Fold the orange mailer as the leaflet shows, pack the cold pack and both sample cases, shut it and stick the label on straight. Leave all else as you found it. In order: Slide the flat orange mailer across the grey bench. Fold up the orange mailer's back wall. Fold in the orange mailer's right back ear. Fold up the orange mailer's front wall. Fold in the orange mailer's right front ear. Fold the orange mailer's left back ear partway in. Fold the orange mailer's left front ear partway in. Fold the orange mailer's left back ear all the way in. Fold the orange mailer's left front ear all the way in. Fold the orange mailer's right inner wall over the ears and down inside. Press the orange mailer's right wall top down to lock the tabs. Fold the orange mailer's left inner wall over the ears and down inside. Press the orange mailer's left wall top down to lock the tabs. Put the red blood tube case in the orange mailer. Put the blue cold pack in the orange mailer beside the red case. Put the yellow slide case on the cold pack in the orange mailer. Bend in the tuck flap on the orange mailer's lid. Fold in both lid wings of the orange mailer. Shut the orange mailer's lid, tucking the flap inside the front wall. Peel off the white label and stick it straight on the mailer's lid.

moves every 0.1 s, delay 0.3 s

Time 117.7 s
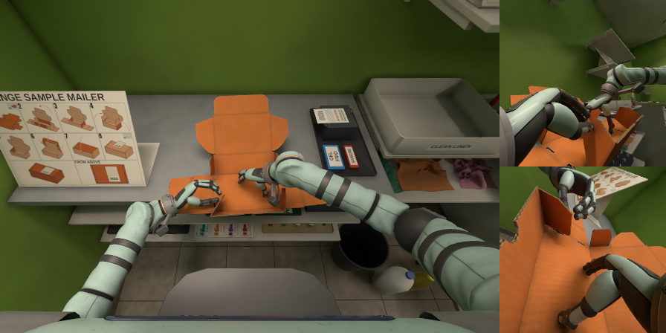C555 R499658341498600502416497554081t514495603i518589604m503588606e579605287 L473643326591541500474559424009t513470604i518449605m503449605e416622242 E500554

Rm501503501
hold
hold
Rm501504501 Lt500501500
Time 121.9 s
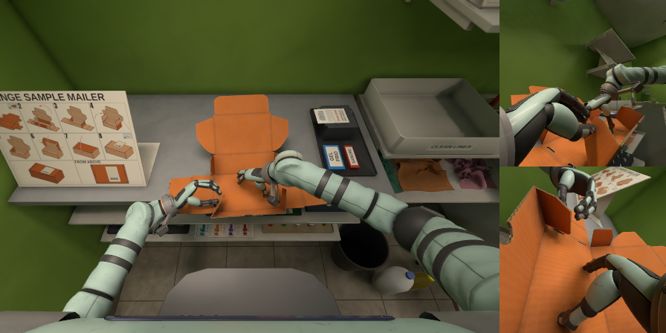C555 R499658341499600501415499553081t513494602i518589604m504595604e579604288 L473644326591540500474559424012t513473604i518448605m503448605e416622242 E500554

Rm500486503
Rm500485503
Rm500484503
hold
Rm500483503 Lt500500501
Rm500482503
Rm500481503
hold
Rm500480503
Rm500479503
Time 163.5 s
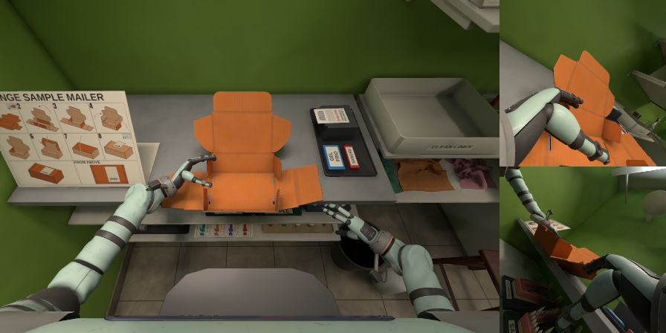C555 R558658313445567549450426545081t513490603i518589604m503590605e585617218 L468638345600507499499497400081t512510603i518412605m505411605e407617254 E500554

L500502489495500503500
L500501490494500502500m496500500
L500501490493499502500
L500502490491499502500m495499500
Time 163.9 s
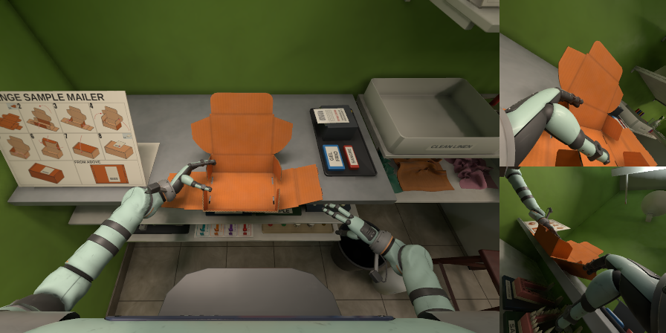C555 R558658313445567549450426545081t513490603i518589604m503590605e585617218 L468639340600509499500492400081t512510603i518412605m506411605e403616251 E500554

L501503491490499502500
L501503493491499502500m495497500
L500504495500501501500m494497500
L499506497509502500500t500498501i500501500m494500500
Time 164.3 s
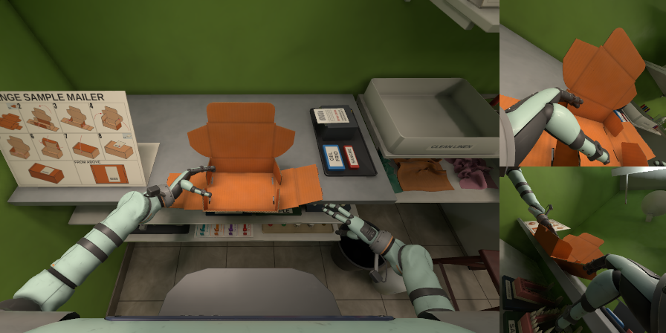C555 R558658313445567549450426545081t513490603i518589604m503590605e585617218 L468639336599513499502482402081t513510603i518412605m506412605e396612249 E500554

L499508498512502500500
L499508499513502500500i500501500m494501499
L499507500511502499500
L499506501507502499500t500498500i500499499m497500499
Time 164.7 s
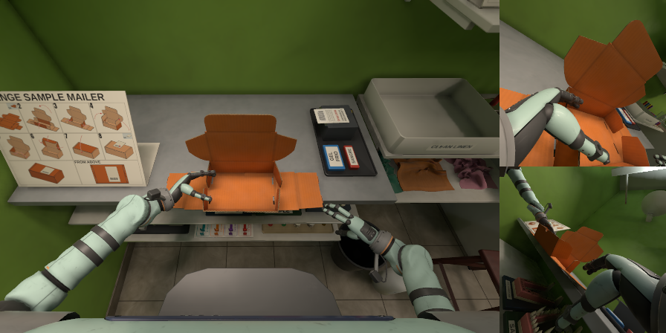C555 R558658313445567549450426545081t513490603i518589604m503590605e585617218 L468641333599515499502484401081t513510603i518413605m504412606e396612247 E500554

L499504502504501500500t499495502m499500500
L500503503t497483503i500506501m500505500
L499503503500500500500t497472502i499513501m500509500
Lt496472501i499514501m500509500
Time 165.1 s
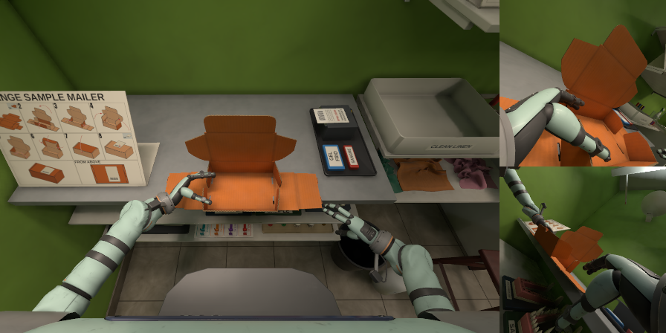C555 R558658313445567549450426545081t513490603i518589604m503590605e585617219 L468643333599516499499501400080t516508604i518418606m503415606e405618244 E500554

L500502502500500500500t496479499i500510500m499507500
L500501502t496488497i500505498m499505500
L500501502500500500500t496496496i500502496m498507499
L500501502t496504498i500496497m499504499
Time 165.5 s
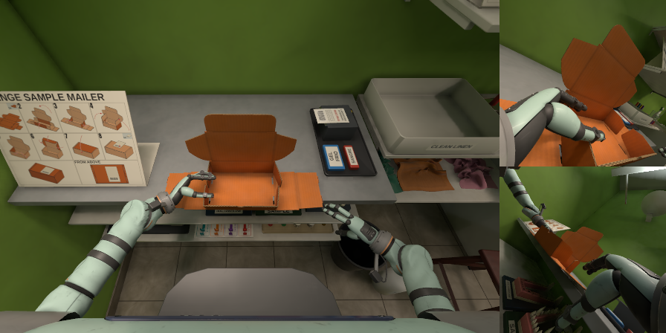C555 R558658313445567549450426545081t513490603i518589604m503590605e585617218 L468643334599516499499503400044t519484607i517433609m505423606e406618244 E500554

L500501502500500501500t496509500
L500501502t496509501i501498500m499504501
Lt495514501i501495500m499500501
L500502502501500500500t495509500i501499499m499503500
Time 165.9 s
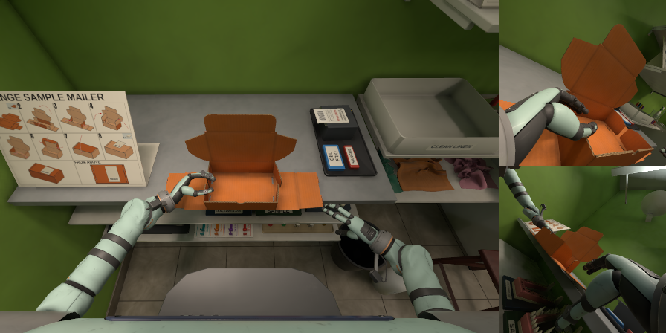C555 R558658313445567549450426545081t513490603i518589604m503590605e585617218 L468644334599517499499503400027t517474604i517439606m505430605e406618245 E500554

Lt494511500i500497500m498500500
L499502501501500501500t493506500i500501500m498502500
L499502502501500501500t492505499
L500503502502500501500t493499500i500503500m498503500
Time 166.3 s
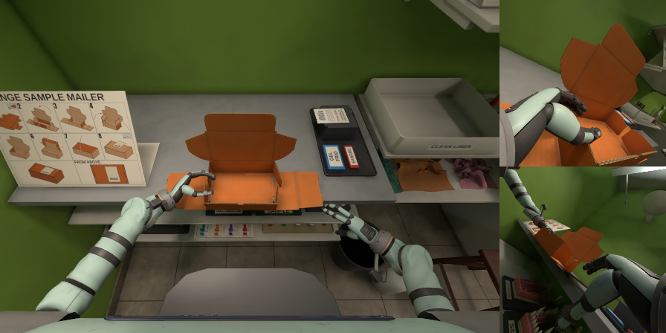C555 R558658313445567549450426545081t513490603i518589604m503590605e585617218 L468643335598518499498504400039t518485605i518433605m505433605e406618245 E500554

L500504502503501501500t495494499i500503500m499501500
R499499502 L499504503503501501500t496483497i500510498m499504499
R494499509500501499500 L500504503503501501500t497474493i499517496m499507498
R489498516500502499500 L500504503504501500500t498475492i499517496m499508498
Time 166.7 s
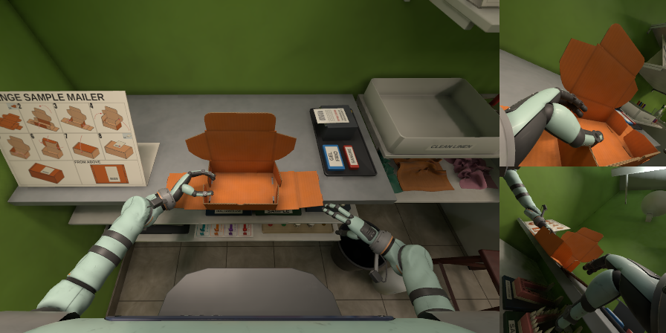C555 R558658313445567549450426545081t513490603i518589604m503590605e585617219 L468643336598520499498506400041t518488605i518434605m504436605e406618246 E500554

R491498518 L500504503505501500500t498482494i500513497m499508499
R496499516500501500500 L500503503505501501500t497493498i500506499m499506499
R499499510 L502502502t496503502i500501500m499501500
L503502501501500500500t496507503i500498501m500498501
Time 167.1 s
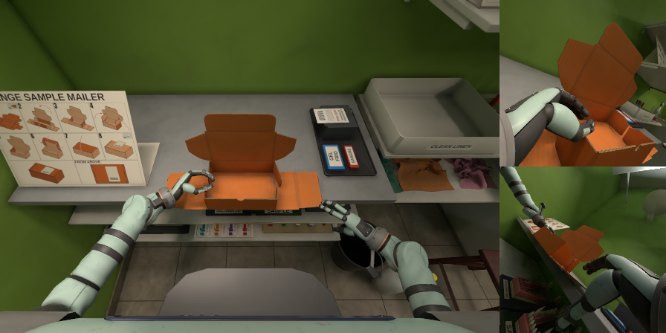C555 R556658317446568550450426546081t513490603i518589604m503590605e583618221 L468644337598521499496511401005t518464599i517450602m504444603e408619247 E500554

L504502501t495510504i500496502m500496502
L505502500t495511504i500495502m500495502
Lt495511503i500495501
Lt495510502m499497501
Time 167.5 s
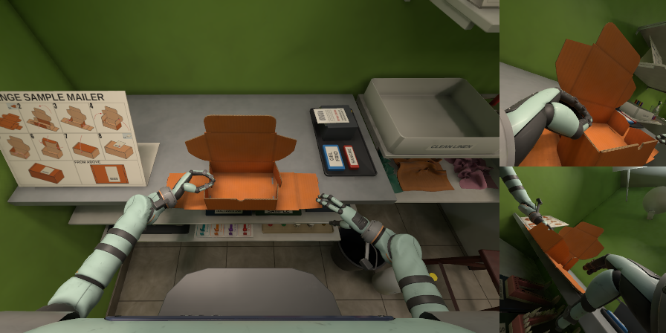C555 R555658321446568551451426546081t513490603i518589604m503590605e583619224 L468644337597523499495516401000t518462600i517451603m504449603e410620248 E500554

L500503499t495510502i500497500m499497501
hold
Lt495510502
Lt494509502i500499501
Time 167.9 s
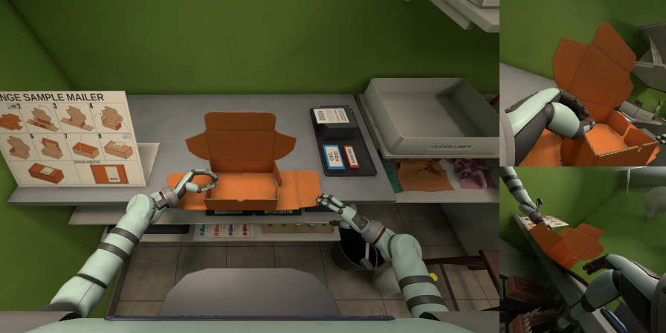C555 R555658321447568551451426546081t513490603i518589604m503590605e583619223 L470644338597523499495516401009t518467602i517446605m504445604e410620248 E500554

R498499501
Lt494508501i500499500
Lt494508501
hold
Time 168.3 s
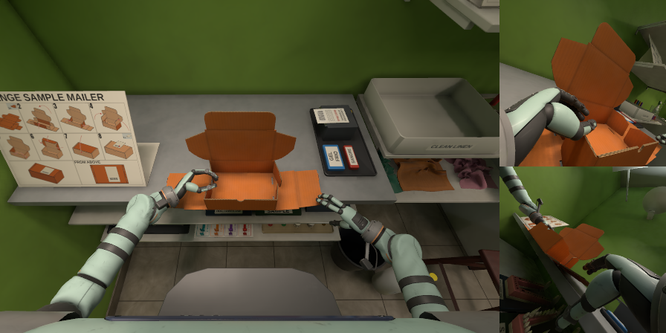C555 R555658321447568551451426546081t513490603i518589604m503590605e583619224 L470644338597523499495516401013t519470603i517444605m504445605e410620248 E500554

hold
R500499487
R502500475
R502505475499501500500
R502511482499501499500
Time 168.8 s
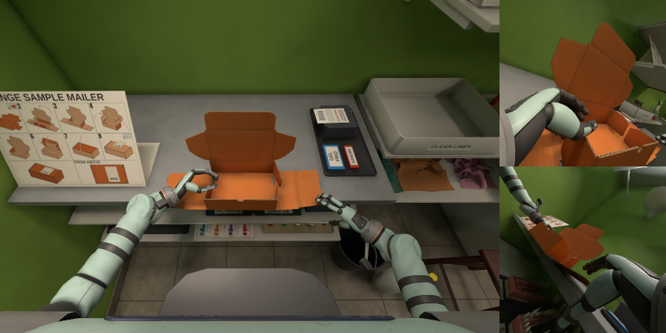C555 R554658321447568551451426546081t513490603i518589604m503590605e583619224 L470644338597523499495516401015t519471603i517443605m504445605e410620248 E500554

R502520491499502498500
R502525500498503499500
R502519508498502499500
R501511514499502499500
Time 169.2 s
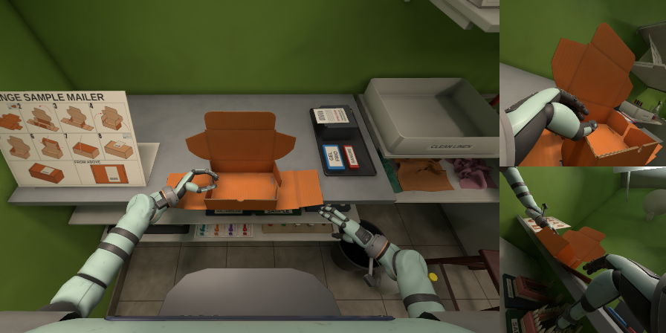C555 R555660312447568551451427547081t513490603i518589604m503590605e581618216 L470644338597523499495516401015t519471603i517443605m504444605e410620248 E500554

R500505519499501499500
R499498522
R497487515
R494477506500499500500
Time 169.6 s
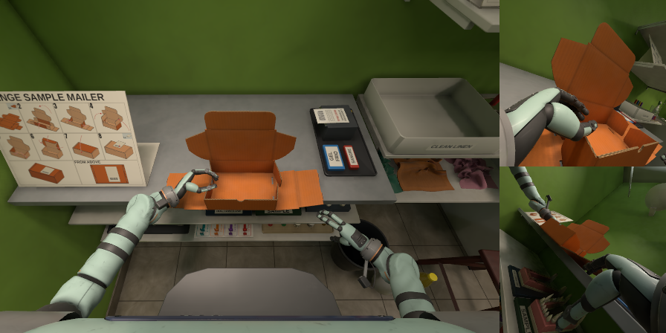C555 R557669313450570552452428550081t513490603i518589604m503590605e578620220 L470644338597523499495516401016t519472603i517443605m504444605e410620248 E500554

R492473501501498501500
R491473502502497502500
R490474503503495503500m500500501
R489475505503494503500
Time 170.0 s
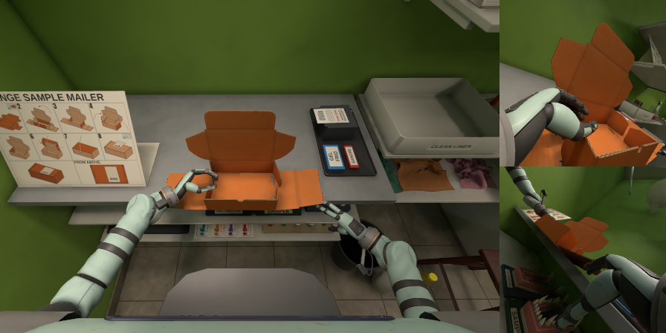C555 R556665319450570551451429550081t513490603i518589604m503590605e580620223 L470644338597523499495516401017t519472603i517443605m504444605e410620248 E500554

R487476506503493503500
R484477506503492504500e509498509
R482479506503492504500
R481481506502492503500
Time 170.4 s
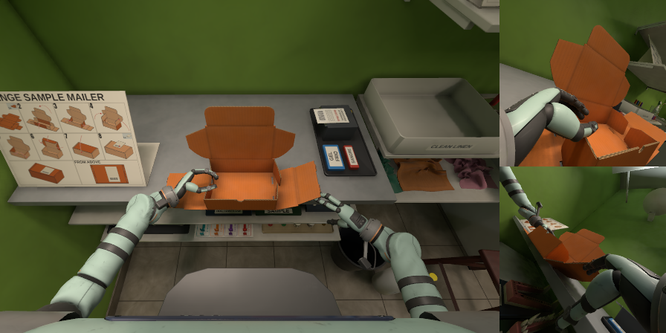C555 R551653321445567550450426544081t513490603i518589604m503589606e583619223 L470644338597523499495517402018t519473604i517443605m504442605e410620248 E500554

R479483506502491503500
R477485506502491503500
R476487507502491503500
R475488507502490503500i500502499
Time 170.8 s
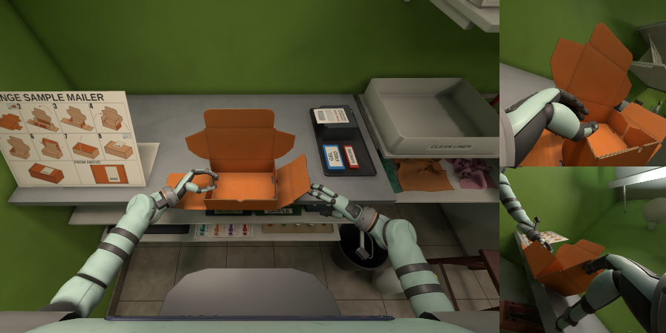C555 R544644323436562545449421535081t513489603i518588605m503590606e586619228 L470644338597523499495516401018t519473603i517443605m504444605e410620248 E500554

R475490506501490502500
R476493505500491501500
R484496504500494500500
Ri501501500
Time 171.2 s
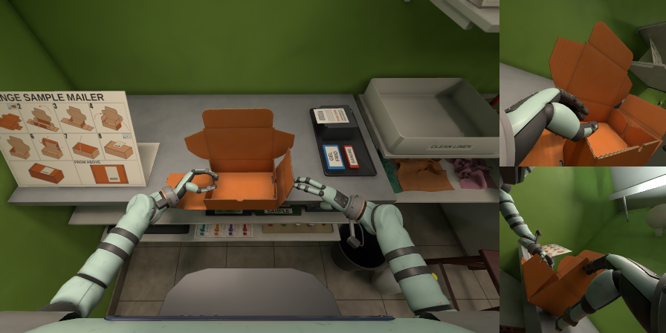C555 R533638325427557537449418525081t513489603i518588605m503590606e585619236 L470644338597523499495516401017t519473603i517443605m504444605e410620248 E500554

hold
hold
R491501503500497501500
R482503506500494501500
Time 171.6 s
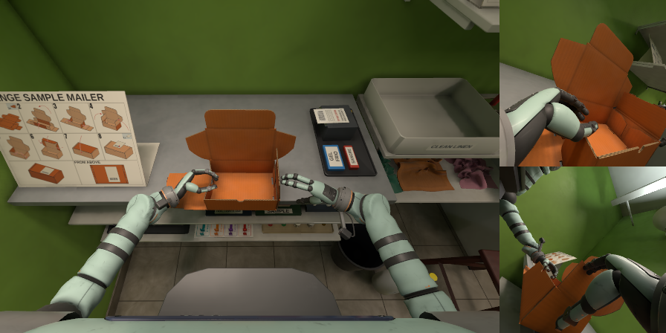C555 R526637326423557530447418520081t513489603i518590604m503590606e585620241 L470644338597523499495516401017t519473603i517443605m504444605e410620248 E500554

R479504507500493501500
R478504507500493501500i500499500
R478504507500493500500m500500499
R480504506500494499500t500502501i499498501m500498500
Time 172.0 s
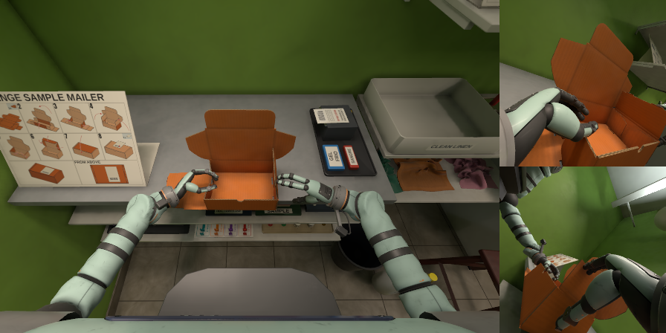C555 R523638327421556527447417518081t513489603i518590604m503590606e583620245 L470644338597523499495516401017t519473603i517443605m504444605e410620248 E500554

R486503505499495495500t500505502i499495502
R493501504498495490500t500511503i499490503m500496501
R496501503498495487500t500510502m500497500
R495502502498495487500t500507502i500494501
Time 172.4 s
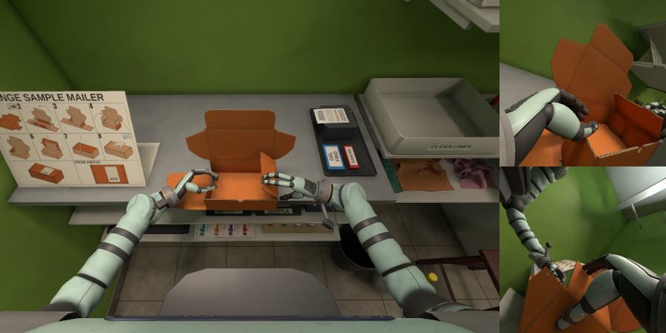C555 R514640330418555518447416512081t513489603i518589604m503589605e578620253 L470644338597523499495516401017t519473603i517443605m504444605e410620248 E500554

R495502502498496487500t500506502i500495501m500498500
R496503503498496486500t500506501i500496500
R496503503498495487500i500496500
R496504502499495487500t499505501i500496500m500499500
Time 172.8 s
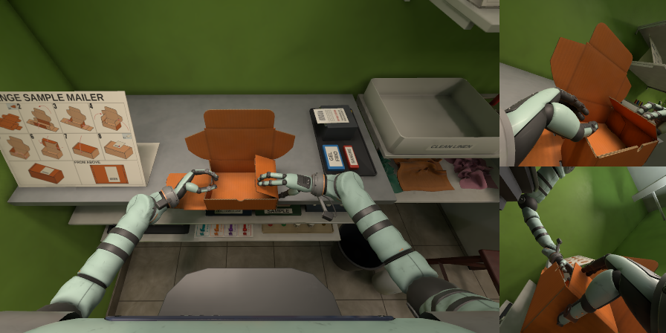C555 R512641331428568511433427510078t513494605i517583606m503585606e582618259 L470644338597523499495516401017t519473603i517443605m504444605e410620248 E500554

R496505501499495486500t499505501i500496500m500498500
R496506501499496485500
R496507501499498485500i500496501
R497508501500499485500m500499500
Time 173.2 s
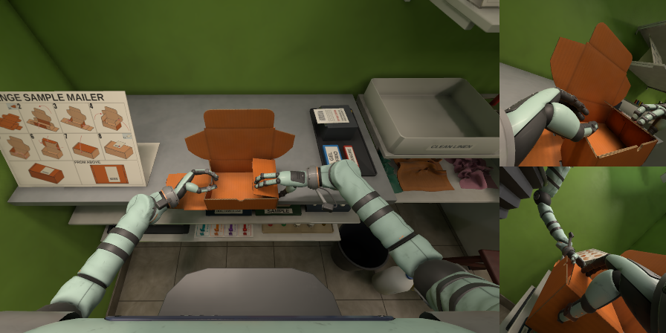C555 R511643331440580505420440507074t514497605i517581606m503584606e586614266 L470644338597523499495516401017t519473603i517443605m504444605e410620248 E500554

R497509500500500485500t500503500
R498509500499500485500
R499506500499500489500
R501503500500500495500m500499500
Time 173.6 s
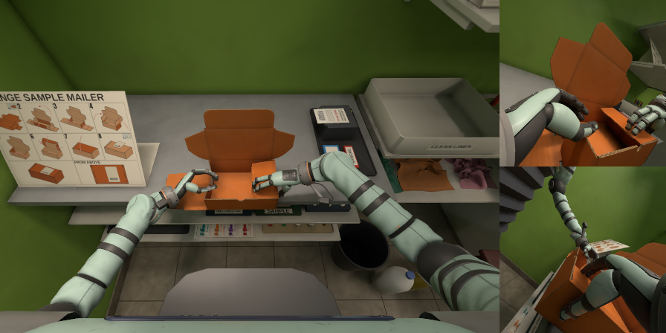C555 R511647332462593502407462503068t513500606i517578606m503582606e588610273 L470644338597523499495516401017t519473603i517443605m504444605e410620248 E500554

R502502500500500497500t500501500i500498500
R502502500500500497500
R502502500500500497500
R502502499500500497500m500499500
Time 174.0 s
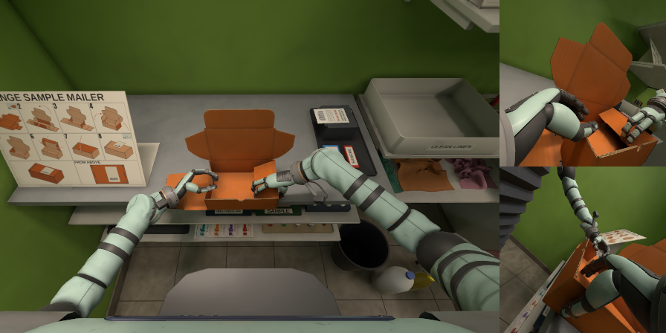C555 R511650332477597501403477504065t513502606i517578606m503582606e588608276 L470644338597523499495516401017t519473603i517443605m504444605e411620248 E500554

R502502500500500497500
R503502500500500497500i501497500
R503502500500500497500t500501500
R503501500500500497500
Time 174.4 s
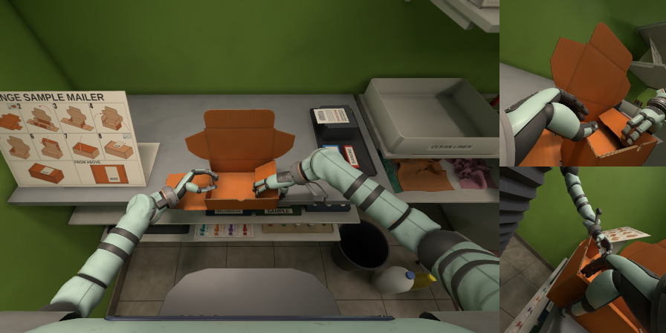C555 R512652332481598501402481504064t513503606i517578606m503581606e588607277 L470644338597523499495516401017t519473603i517443605m504444605e411620248 E500554

R503501500499500497500i500496500m500499500
R503501500499499497500
R503500500500500497500
R503500500500500498500t500501500m500499500
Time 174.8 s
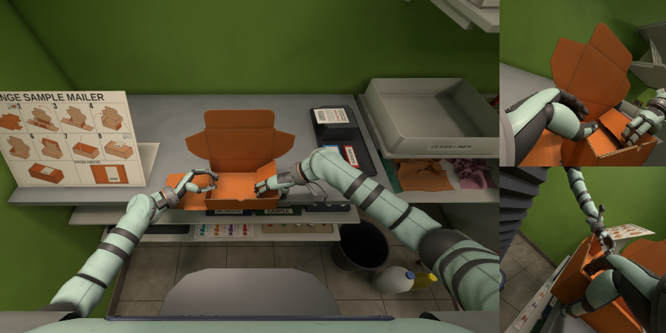C555 R513653331485599501401485504063t513504606i518578606m503581606e589607278 L470644338597523499495516401017t519473603i517443605m504444605e411620248 E500554

R503501499500500498500
R503500499500500497500
R503500500500500497500i500496501m500499500
R502500500500500497500
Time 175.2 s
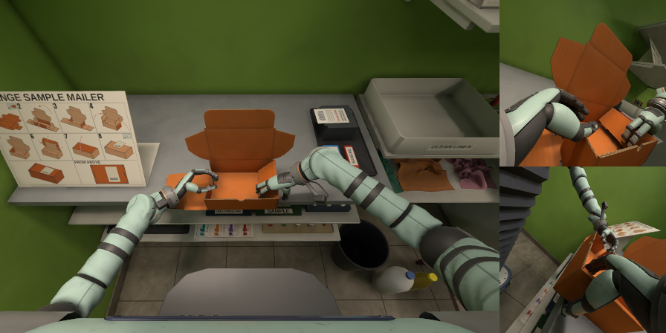C555 R515653331490599500401490504062t513504606i518578606m503580606e589606278 L470644338597523499495516401017t519473603i517443605m504444605e411620248 E500554

R500500500500500497500i500495500
R499501500500500497500i500496500
hold
R500499500t500501500i500497500m500499500
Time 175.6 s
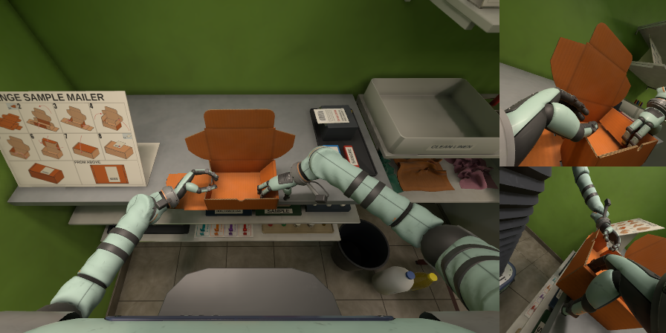C555 R516654331493600500400493504061t513505606i517578606m503580606e590605279 L470644338597523499495516401017t519473603i517443605m504444605e411620248 E500554

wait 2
Ri500497500
Rm500499499
Rt500501499
Ri500497500m500499500
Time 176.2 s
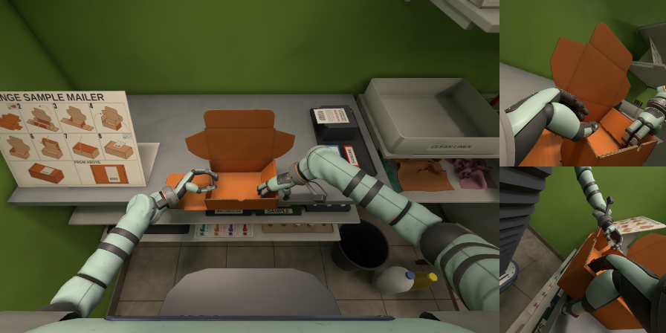C555 R516654331496600500400496504057t513506605i517575605m504577605e589605280 L470644338597523499495516401017t519473603i517443605m504444605e411620248 E500554

Rt500501499i500496500m500499500
Rt499503500i500494500m500497500
Rt500503500i500493500m500496500
Rt500504500i500493500
Ri500493500m500497500
Rt500503500m500497500
Rt500504500i500493500m500496500
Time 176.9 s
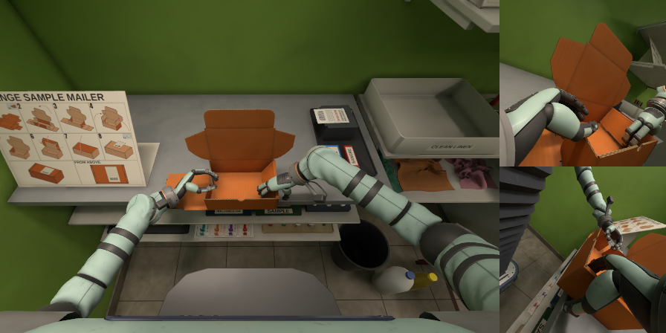C555 R516654331496600500400496504053t513509605i517573605m504575605e589605280 L470644338597523499495516401017t519473603i517443605m504444605e411620248 E500554

Ri500493500m500496500
Rt500504499i500493499
Rt500504499i500492499m500496500
Rt500504499i500492499m500496499
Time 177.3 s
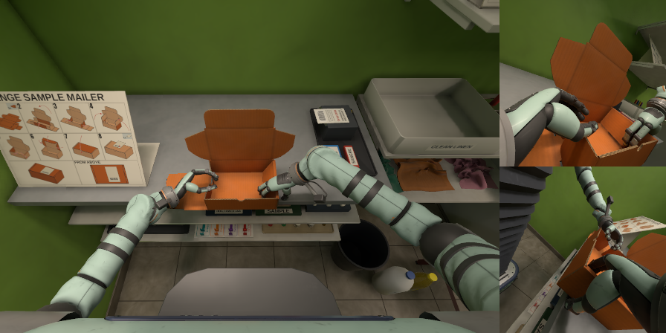C555 R516654331496600500400496504046t513512605i517570606m504572605e589605280 L470644338597523499495516401017t519473603i517443605m504444605e411620248 E500554

Rt500504499i500492499m500495499
Rt500505499i500492499m500496499
Rt500506499i500492499m500496500
Rt500506499i500491499m500496500
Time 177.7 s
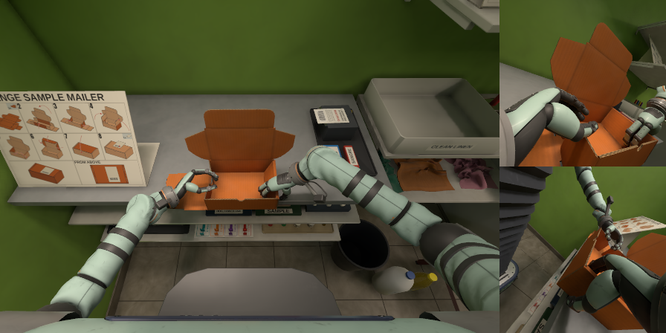C555 R516654331496600500400496504036t513517604i518565605m504567605e589605280 L470644338597523499495516401017t519473603i517443605m504444605e411620248 E500554

Rt500507499i500490499m500496500
Rt500506499i500490498m500495499
Rt500507499i500489498m500495499
Rt500508498i499488497m500494499
